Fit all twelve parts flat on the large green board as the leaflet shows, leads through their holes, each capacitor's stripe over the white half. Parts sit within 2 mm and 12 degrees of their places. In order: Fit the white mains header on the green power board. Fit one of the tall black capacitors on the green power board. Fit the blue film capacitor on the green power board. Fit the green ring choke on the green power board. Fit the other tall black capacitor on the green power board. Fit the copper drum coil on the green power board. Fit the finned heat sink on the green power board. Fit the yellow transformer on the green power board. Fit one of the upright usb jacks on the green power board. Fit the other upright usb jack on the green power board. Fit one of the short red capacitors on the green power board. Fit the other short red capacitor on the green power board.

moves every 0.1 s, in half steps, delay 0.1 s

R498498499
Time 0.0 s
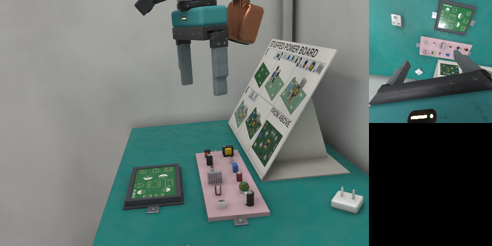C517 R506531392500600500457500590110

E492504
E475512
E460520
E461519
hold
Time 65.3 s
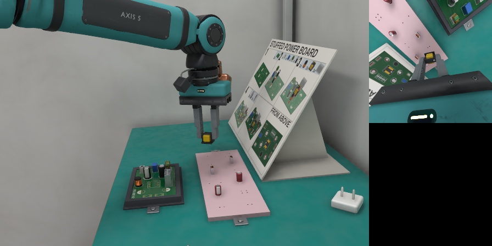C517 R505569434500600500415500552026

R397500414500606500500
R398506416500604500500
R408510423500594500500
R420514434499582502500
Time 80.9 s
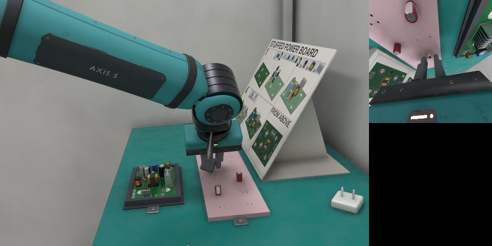C517 R509582424498582557400500495018

hold
hold
R498498500500500500482
hold
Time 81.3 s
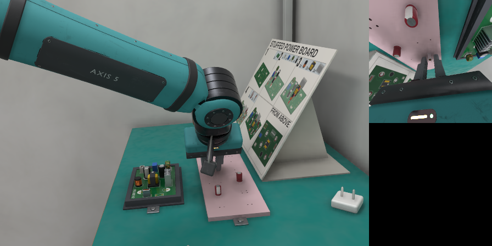C517 R509583424498582557400500495015

hold
hold
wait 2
R500474498
R498452498500502500500
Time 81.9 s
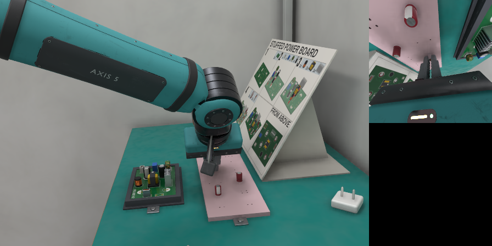C517 R509583424497582557400500495006

R492434494500510500500
R484432489500520500500
R477446479500536500500
R468466472500552500500
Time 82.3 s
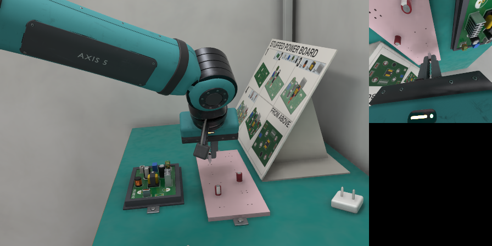C517 R507573422503582557400500505006

R460480466500564500500
R455488461500572498500
R454490459500574498500
R454494459499576498500
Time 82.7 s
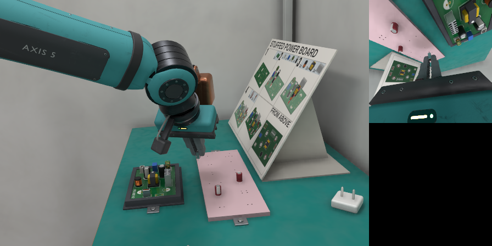C517 R501570416524582552409500542006

R455496461501572497500
R457496463502570499500
R458498464502568499500
R459498464500566500500
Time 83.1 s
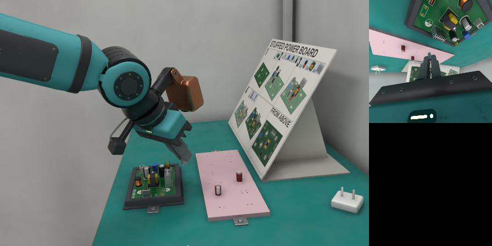C517 R494570410543582538434500575006

R460500464500566500500
R460502463500568500500
R461504465498568499500
R463508467498564499500
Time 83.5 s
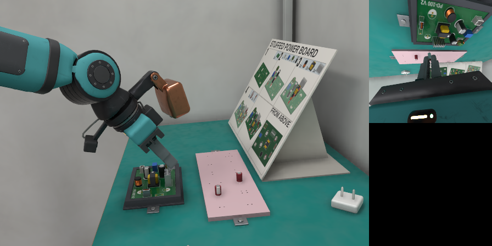C517 R487571404554582520466500594006

R467516469498556499500
R475522477500542500500
R483530483500528500500
R489532491500516500500
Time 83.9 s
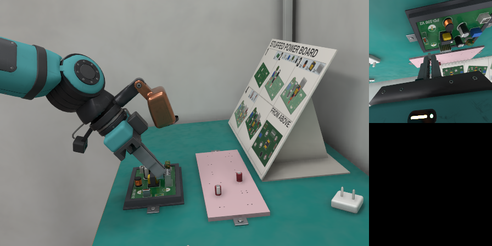C517 R483575400557582505492500600006

R494530496
R496520498
hold
hold
